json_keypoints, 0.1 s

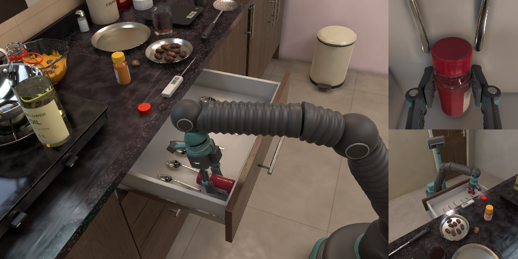R 576 171 22, -26 0 -97, 0 -100 0, 41. Camera 335 710 778, 34 -64 -68, -91 -41 -7
{"arm": {"points": [607.7, 170.9, 138.3, 576.4, 201.1, 22.4, 576.4, 140.3, 22.5]}}

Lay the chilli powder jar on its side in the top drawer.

{"arm": {"points": [608.0, 171.1, 138.2, 576.6, 196.3, 22.3, 576.6, 145.4, 22.4]}}
